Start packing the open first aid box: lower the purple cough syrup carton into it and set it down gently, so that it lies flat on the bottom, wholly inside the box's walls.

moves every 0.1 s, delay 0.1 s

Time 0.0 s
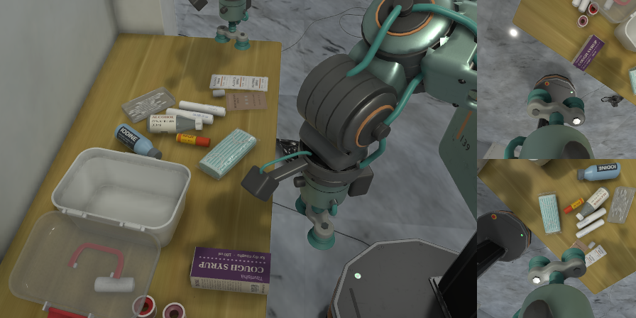C548 R497628447499600499415499553040e566560470 L525614326498600501478499597040e591552297

hold
R502503490500499501500
R504508476499498502500
R506513462499497502500
R506516455499496503500
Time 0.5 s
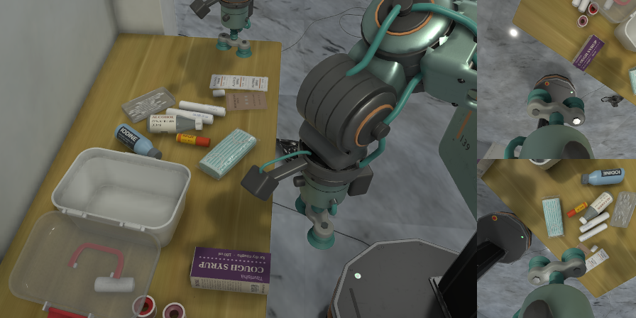C548 R498631438497600498414498551040e564561470 L525614326498600501478499598040e591552297

R507518451498495504500
R507518452498495505500
R507518452497495505500
R507518451497494505500
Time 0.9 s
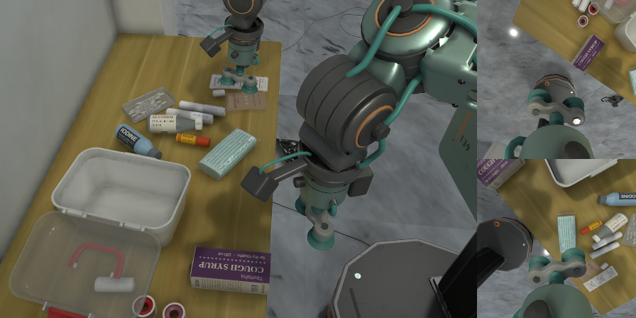C548 R501638418490599496411493545040e560563466 L525614326498600501478499597040e591552297

R507519452497494505500
R506520452497494505500
R505520452497494505500
R505521452497494506500
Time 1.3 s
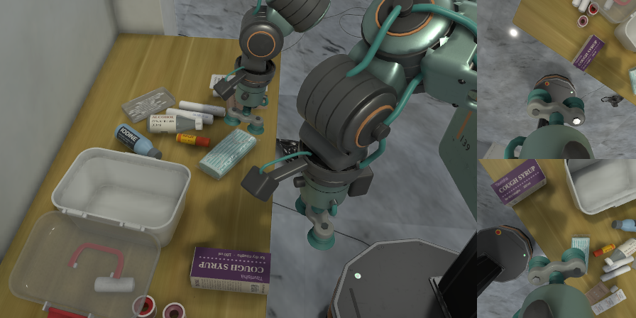C548 R503647397484598491408489537040e555567457 L525614326498600501478499597040e591552297

R505522453497494506500
R505523454497494505500
R504525454498494505500
R503526455498494505500
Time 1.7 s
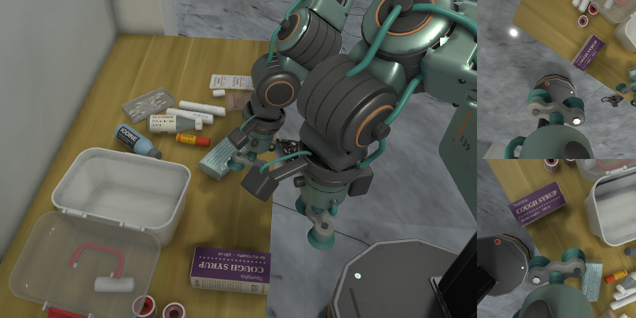C548 R505656378478597486406483530040e550571444 L525614326498600501478499597040e591552297

R502528456498495505500
R500531458497495504500
R498532465498496504500
R495532475498497503500
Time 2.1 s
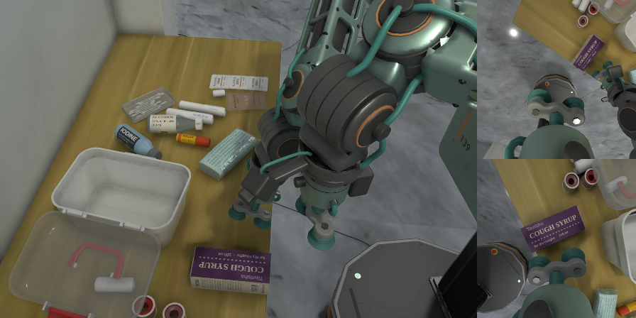C548 R506669360473595482405478524040e546580429 L525614326498600501478499597040e591552297

R496524485499498502500
R498511495
hold
R500499501
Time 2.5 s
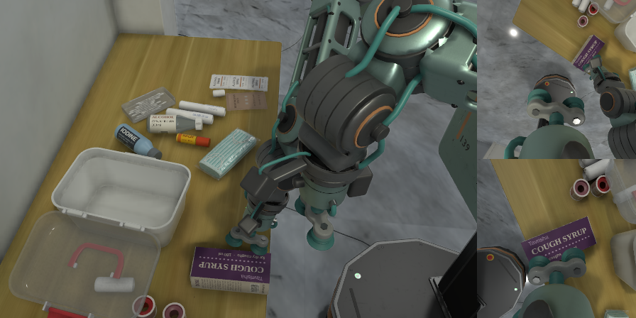C548 R505675356472594481405477522040e544584425 L525614326498600501478499598040e591552297

hold
R499509498501500499500
R498524496503500496500
R497532495504499495500
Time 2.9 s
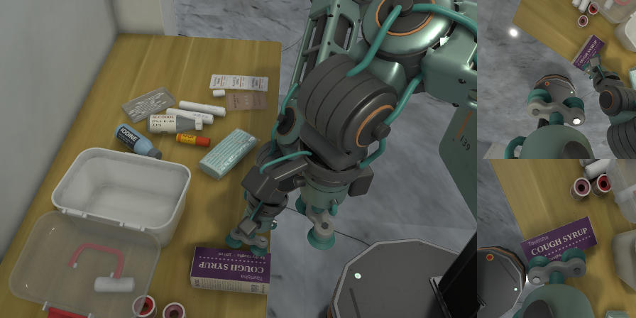C548 R504680356474595482405478522040e543587423 L525614326498600501478499597040e591552297

R496529496503500497500
R495522496502500499500
R494516496
R494511496
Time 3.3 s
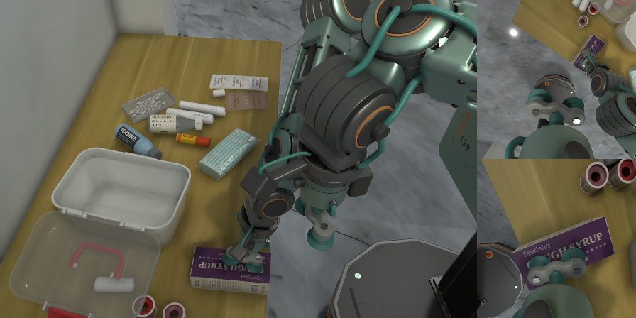C548 R502690354477596486404481521040e541595417 L525614326498600501478499597040e591552297

R497509497499500500460
R499506498
R499504500500500500500
hold
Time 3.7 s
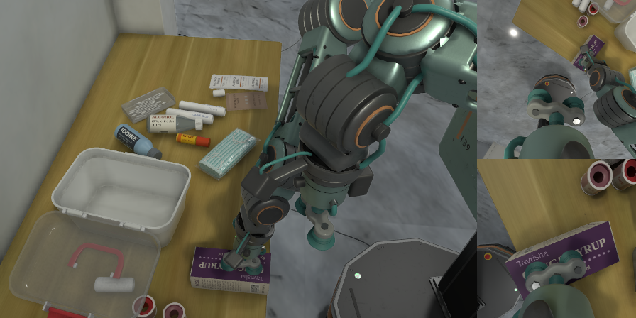C548 R501692353478596485404481521000e541597416 L525614326498600501478499597040e591552297

hold
R500500501
R500494501
R500486501
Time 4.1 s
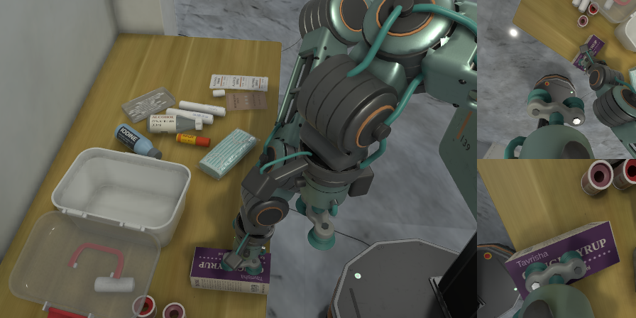C548 R501692353478597486404481520000e541597416 L525614326499600501478499597040e591552297

R499472500
R500461500
R500454500
R499453500
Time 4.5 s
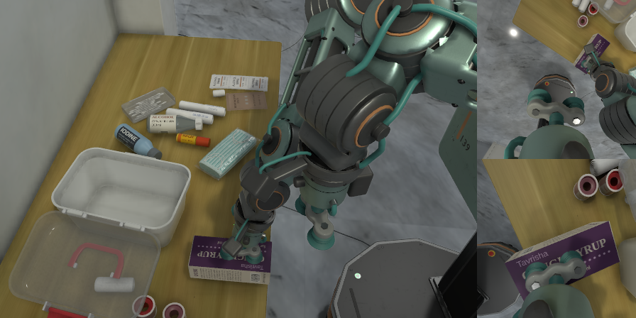C548 R501677353478597486404482521000e544588418 L525614326498600501478499597040e591552297

R494454503499501501500
R488457508499502501500
R480469514499503501500
R475483518499503502500
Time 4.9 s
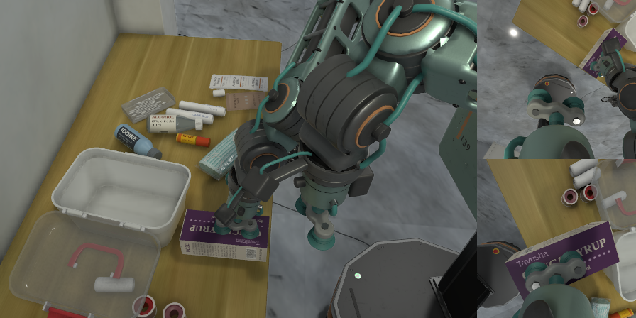C548 R497660356478597486404482523000e548580421 L525614326498600501478499597040e591552297

R482493513
hold
R499499500
hold
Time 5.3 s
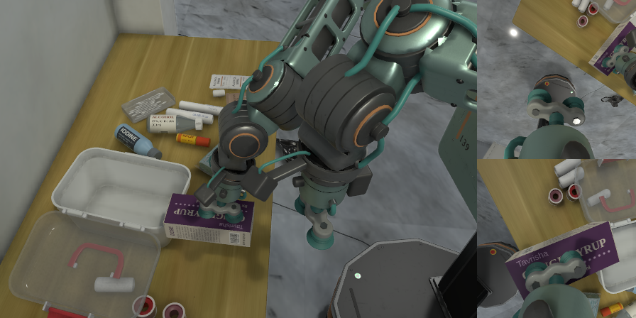C548 R492659360478597486405481524000e547580423 L525614326498600501478499597040e591552297

R497500501
R484500511499501502500
R470500521499502502500
R460500529499503501500
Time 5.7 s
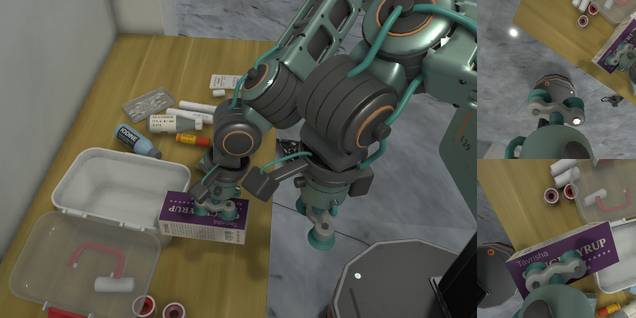C548 R486659364477596487405481526000e546582424 L525614326498600501478499597040e591552297

R456500531499504501500
R454499532499504502500
R454500532499504502500
R453500533499504502500
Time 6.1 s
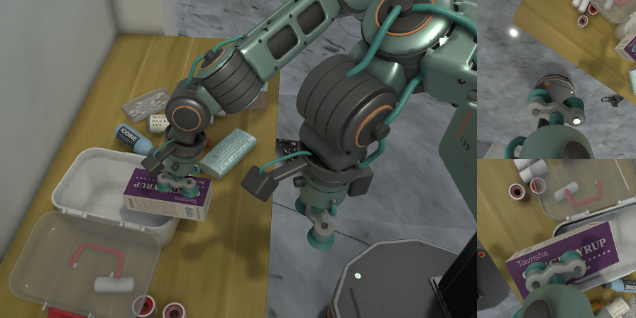C548 R467659377477596487407482531000e542589424 L525614326498600501478499597040e591552297

R454504532500504502500
R460518527500503503500
R469533521500502503500
R481546512
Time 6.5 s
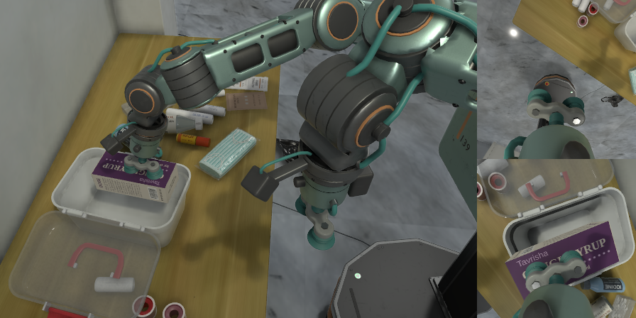C548 R451666389475596489408481534000e537604420 L525614326498600501478499597040e591552297

R492550504499501502500
R498545500
R500535500
R500525500
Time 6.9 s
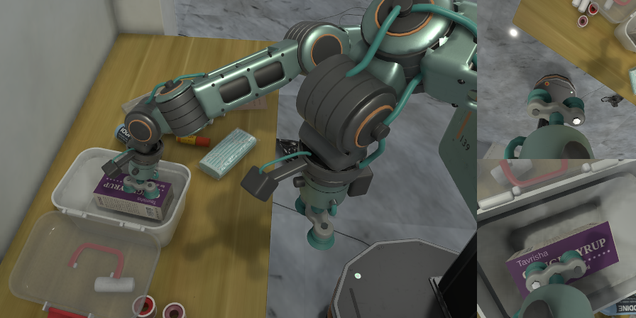C548 R449684390475596489409480535000e534616421 L525614326498600501478499597040e591552297

R499519499
R499513499
R499509499
R499505500
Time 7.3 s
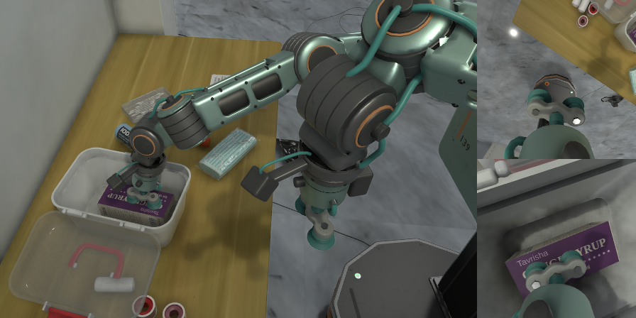C548 R449690390475596489409480535000e534620420 L525614326498600501478499597040e591552297

R499504500
R499503500
hold
hold
R498502500500500500530
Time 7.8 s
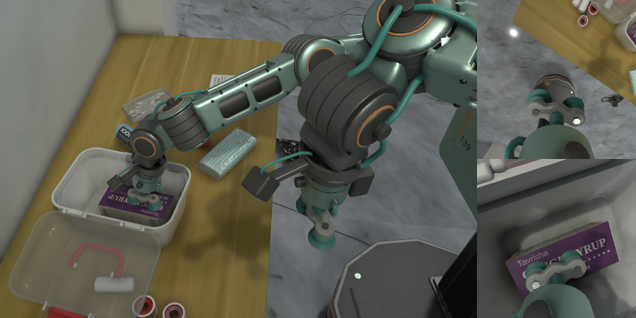C548 R449691390475596489409480535000e534621420 L525614326498600501478499597040e591552297

hold
R499501500
R499499500
R500491500
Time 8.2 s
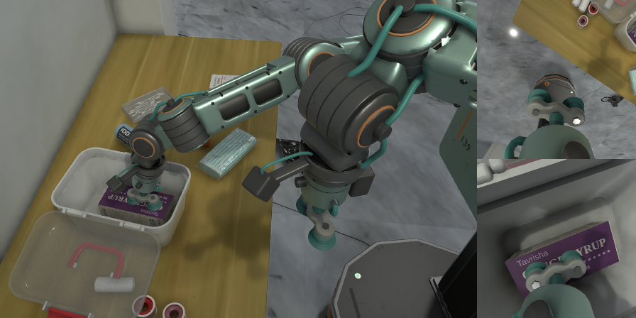C548 R449691390475596489408480535040e534621420 L525614326498600501478499598040e591552297

R502481500
R504468501500500501500
R506457502500500502500
R510453503500501502500
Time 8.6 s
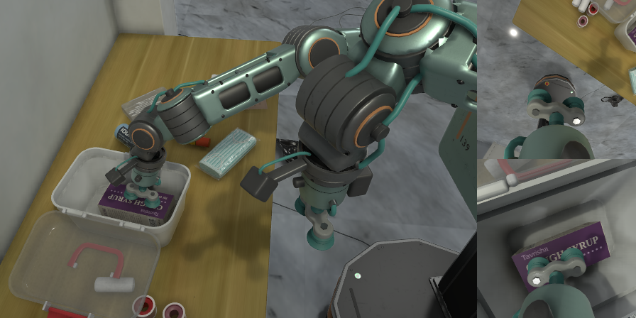C548 R450681390474596489409479535040e535610423 L525614326499600501478499597040e591552297

R514454505500501503500
R520456506500501503500
R524459508500501503500
R527465509500501502500
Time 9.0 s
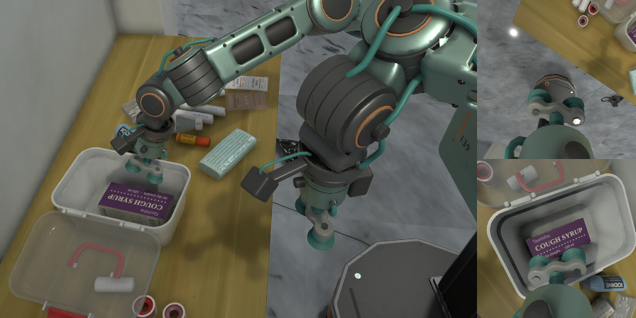C548 R457663392470595489410475537040e539590434 L525614326499600501478499597040e591552297

R526473508500500501500
R516485505500500501500
R506495502500500500500
hold
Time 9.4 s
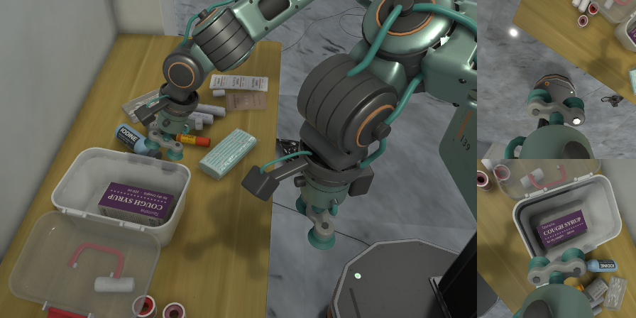C548 R465653395467594489411473537040e543581441 L525614326498600501478499597040e591552297

hold
hold
hold
hold
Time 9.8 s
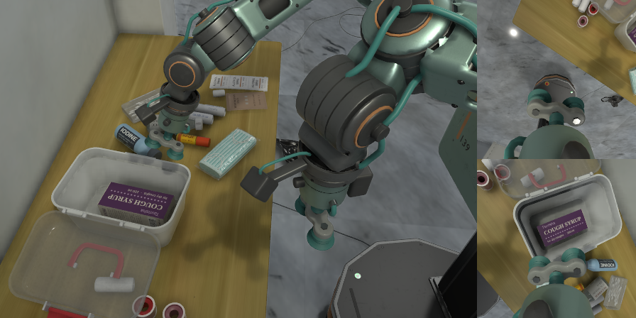C548 R465653395467594489411473537040e543582441 L525614326498600501478499597040e591552297

hold
hold
hold
hold
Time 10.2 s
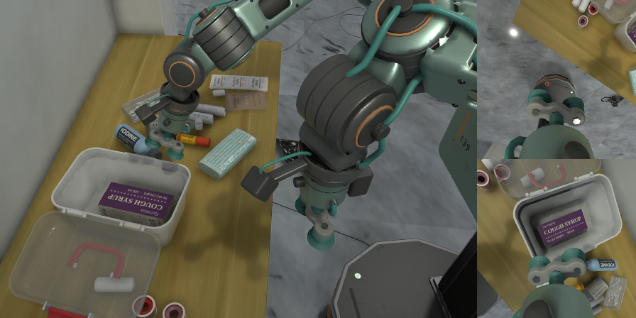C548 R465653395467594490411473537040e543582441 L525614326498600501478499597040e591552297

hold
hold
hold
hold
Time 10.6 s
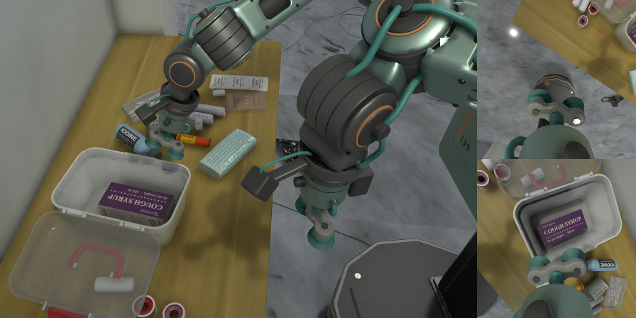C548 R465653395467594490411473537040e543582441 L525614326498600501478499597040e591552297

done
